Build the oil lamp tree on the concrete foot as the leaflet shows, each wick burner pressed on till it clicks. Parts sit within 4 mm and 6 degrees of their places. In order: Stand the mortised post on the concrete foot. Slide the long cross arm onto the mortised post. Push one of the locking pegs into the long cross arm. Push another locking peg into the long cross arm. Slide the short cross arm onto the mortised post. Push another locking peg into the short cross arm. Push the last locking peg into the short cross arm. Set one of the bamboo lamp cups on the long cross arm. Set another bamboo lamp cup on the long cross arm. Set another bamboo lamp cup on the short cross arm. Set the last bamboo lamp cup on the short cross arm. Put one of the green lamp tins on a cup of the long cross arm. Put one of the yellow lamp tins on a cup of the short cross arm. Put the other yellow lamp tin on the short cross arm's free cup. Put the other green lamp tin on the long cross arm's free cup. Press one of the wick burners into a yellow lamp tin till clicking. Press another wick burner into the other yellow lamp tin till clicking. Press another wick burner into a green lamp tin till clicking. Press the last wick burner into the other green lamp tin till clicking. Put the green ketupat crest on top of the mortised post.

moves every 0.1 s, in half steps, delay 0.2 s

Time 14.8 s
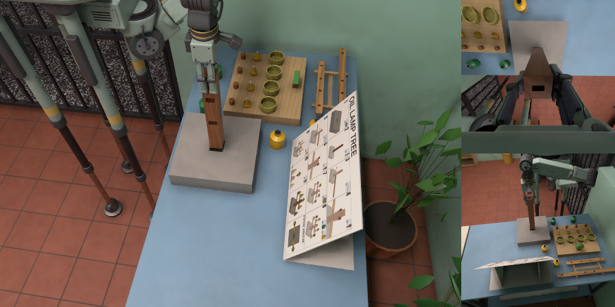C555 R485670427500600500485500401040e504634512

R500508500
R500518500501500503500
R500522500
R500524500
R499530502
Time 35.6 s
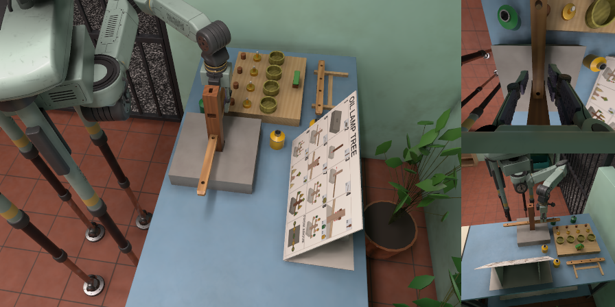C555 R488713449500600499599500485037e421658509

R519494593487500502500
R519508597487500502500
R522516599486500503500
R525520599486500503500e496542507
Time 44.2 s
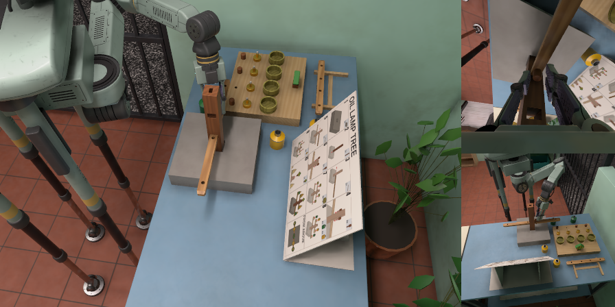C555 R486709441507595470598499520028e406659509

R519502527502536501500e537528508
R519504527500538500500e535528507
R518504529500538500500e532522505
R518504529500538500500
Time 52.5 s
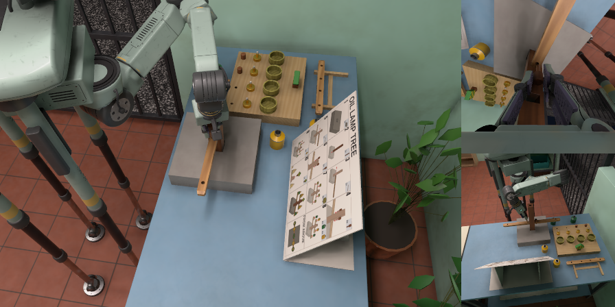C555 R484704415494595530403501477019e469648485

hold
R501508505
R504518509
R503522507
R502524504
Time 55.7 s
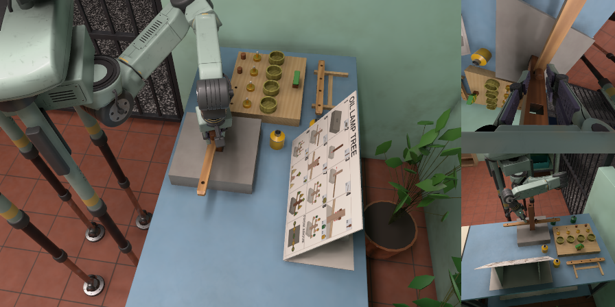C555 R487708412494595529402500478033e473650483

R581518504494508499500
R590520537492508498500e487512522
R590520560492510498500e469496533
R585518572492510498500
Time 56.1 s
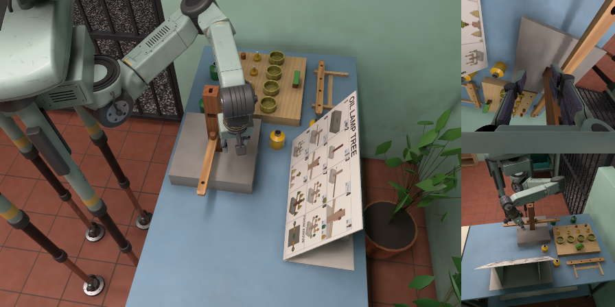C555 R503710408495596526401499483044e479654478

R581516579492510498500
R579516582492510498500
R575514582492510498500
R574514583492510498500
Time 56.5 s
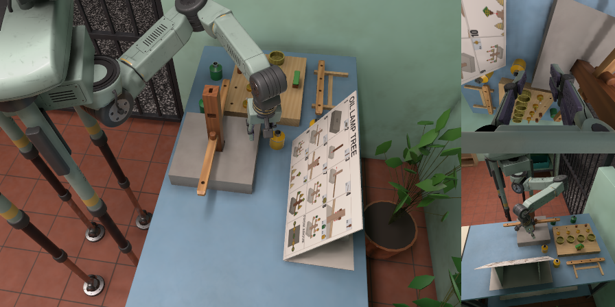C555 R521715422497598520400499490044e473656485

R575514589493510496500
R575516589494510499500
R573514585494510499500
R573514585494510499500
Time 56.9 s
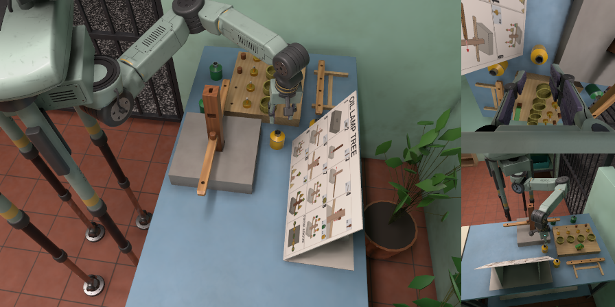C555 R538718440499599514400500498044e470662491

R573514585494510499500
R573516585494510499500
R573518588494510499500
R573522585494510499500
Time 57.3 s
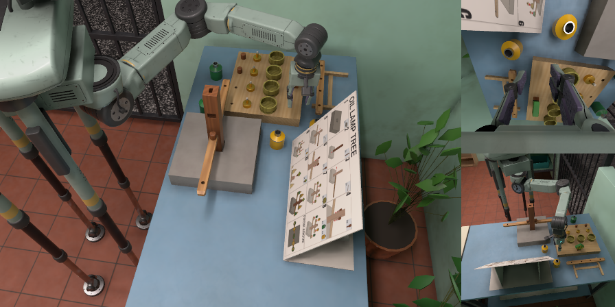C555 R554721459500600509400499505044e472667490

R572528582494510499500
R568534578494510499500
R548542556496508500500
R530544536498506499500
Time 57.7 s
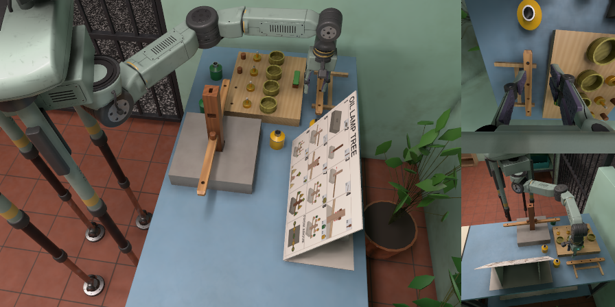C555 R570725478499600503401499513044e480672483

R515536518
R508524507
R502512501501500498500
hold
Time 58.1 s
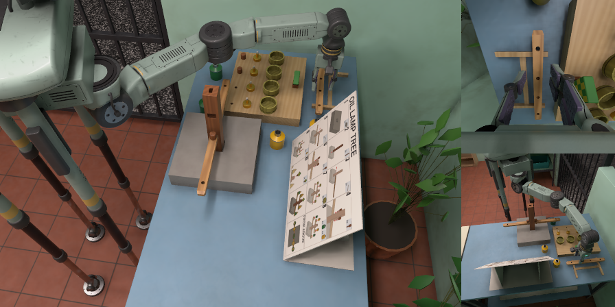C555 R577734486499600500401499517044e488677474

hold
hold
hold
hold
hold
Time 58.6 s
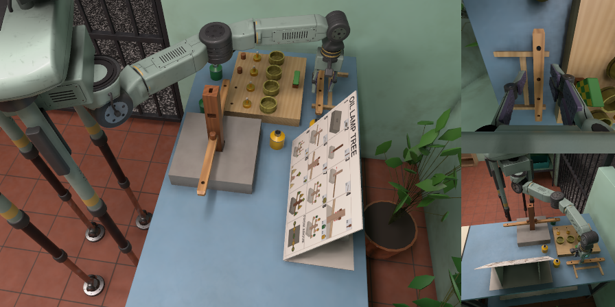C555 R577736486500600500401500517044e487678475

R499514502
R498532503
R498548503500498500500
R500552500
R500540500
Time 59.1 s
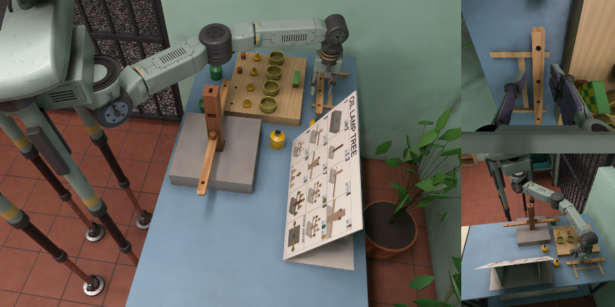C555 R577740487500600500401500517044e487680475

R500526500
R500512500
hold
hold
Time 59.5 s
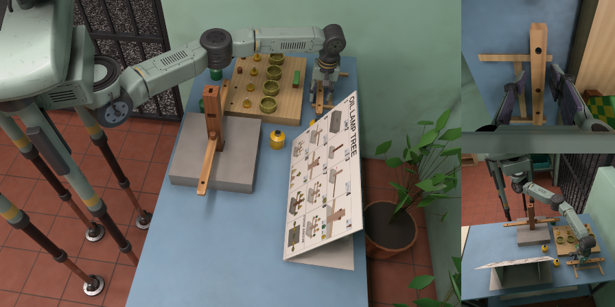C555 R577748487500600500401500516044e487684475

R500500500500500500471
hold
hold
hold
hold
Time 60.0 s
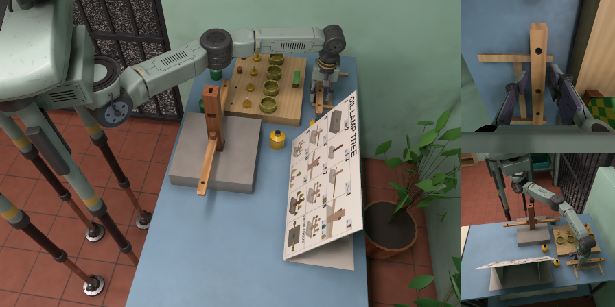C555 R577748487500600500401500516037e487684475

hold
hold
hold
hold
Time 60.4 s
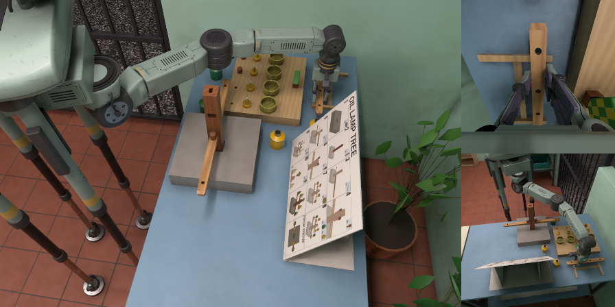C555 R577748487500600500401500516024e487684475

hold
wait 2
R500484500
R499466497
R491442488
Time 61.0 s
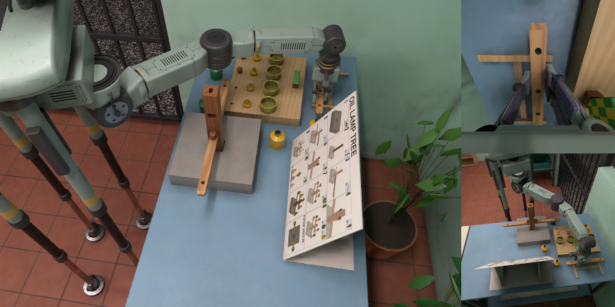C555 R577748487500600500401500516023e487684475

R481428473
R468422453
R456430434
R449442425
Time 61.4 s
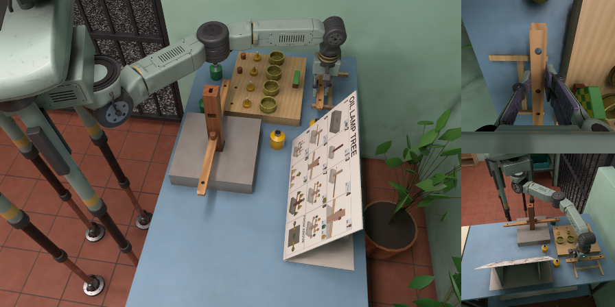C555 R575739485500600500401500516023e484678479

R446450419
R445458416
R446462414
R441464411
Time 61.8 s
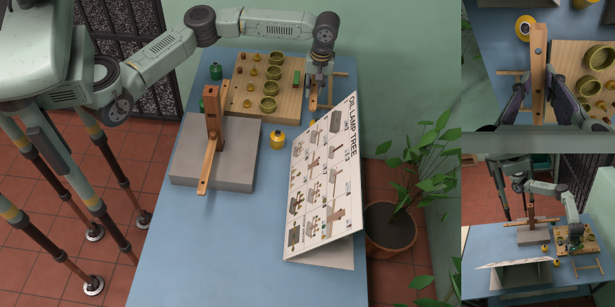C555 R566725470501600501401500516023e476671487

R442468414
R443468412e493488503
R444466411497498501500
R442468410
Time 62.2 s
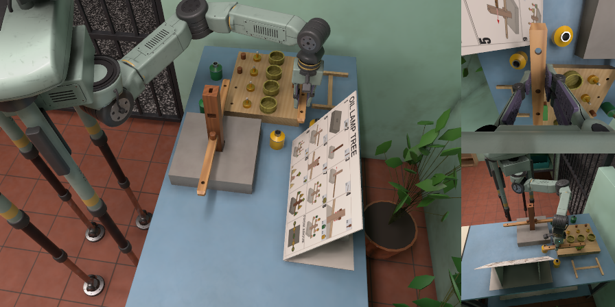C555 R552716450500600501401500516023e472666490

R443468412499500502500
R445468413
R444466411
R444466411
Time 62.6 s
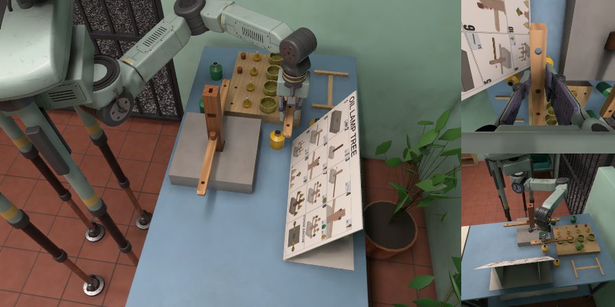C555 R539709430501600500401501515023e472662489

R443466412
R443468412
R443468412
R441466411
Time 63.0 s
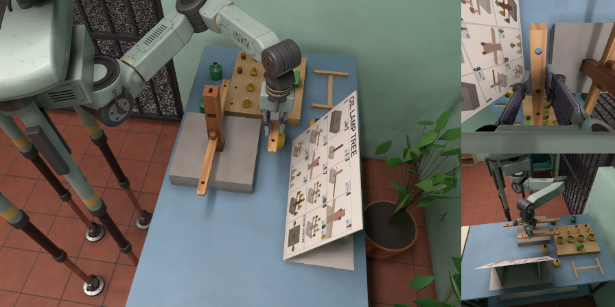C555 R527701411500600500401500515023e475656484

R440468413
R439468415
R438470416499498502500
R433472418
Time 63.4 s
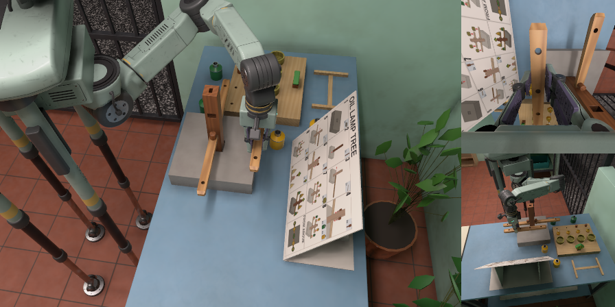C555 R514694392500600500401500516023e480649474

R429474420e530494441
R424478432e530502446
R421488446e518492455
R420502471e518510474
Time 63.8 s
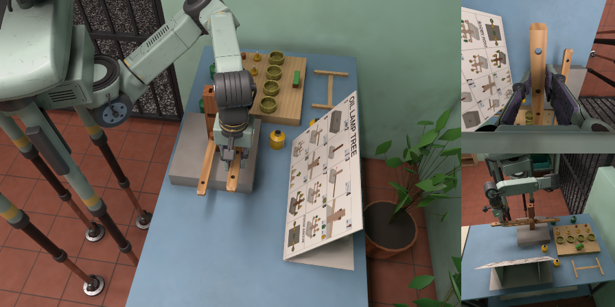C555 R499688374500600500401500515023e485643462

R425520493e517524491
R444536504e511522502
R462542505500500500500
R479536504
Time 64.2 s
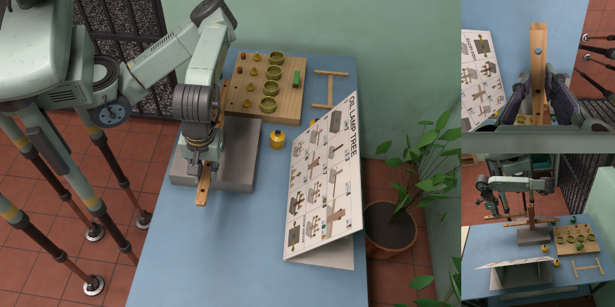C555 R482689367500600500401500515023e489645455

R492524502
hold
R500502500
hold
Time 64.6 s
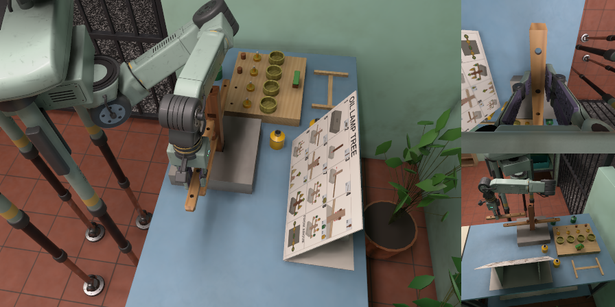C555 R476696367500600500401500515023e490647456

hold
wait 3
R502500513
R505502524502500501500
R504502528
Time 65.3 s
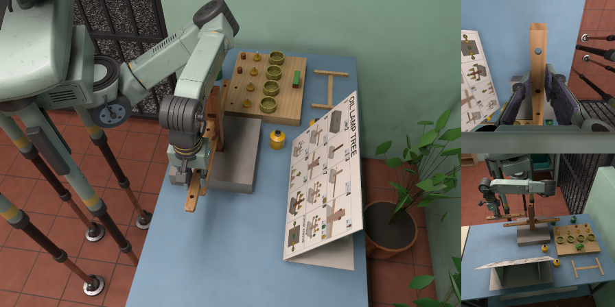C555 R476696367500600500401500515023e490647456

R502502527
R502500527
R504500528
R505500531
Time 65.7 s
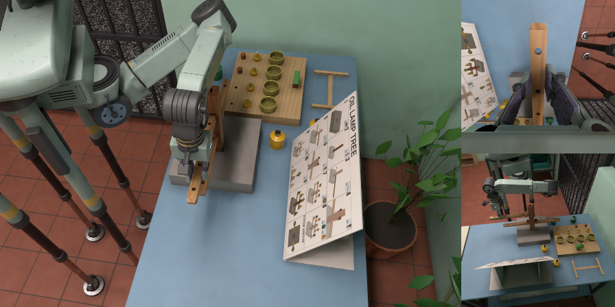C555 R477697374500600500401500515023e488649462

R506500534
R505500538
R506500541
R506500548
